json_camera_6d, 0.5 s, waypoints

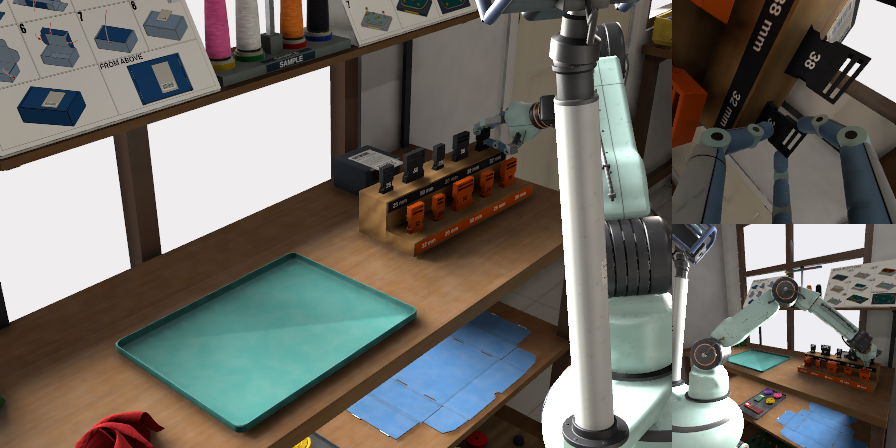R 354 -214 2011, -60 15 79, -36 -93 -10, 36, tips 0 -22 144, 26 11 146, -26 10 146. Base. Camera 879, -1 -89 -46
{"arm": {"position": [0.354, -0.214, 2.011], "rotation": [-0.714, 0.345, -0.609, -0.363, -0.926, -0.099], "gripper": 0.036, "thumb": [0.000, -0.022, 0.144], "index": [0.026, 0.011, 0.146], "middle": [-0.026, 0.010, 0.146]}, "base": [0.000, 0.000, 0.000]}

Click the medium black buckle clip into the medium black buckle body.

{"arm": {"position": [0.354, -0.214, 2.011], "rotation": [-0.714, 0.345, -0.609, -0.363, -0.927, -0.099], "gripper": 0.054, "thumb": [0.000, -0.034, 0.147], "index": [0.031, 0.018, 0.147], "middle": [-0.030, 0.018, 0.147]}, "base": [0.000, 0.000, 0.000]}
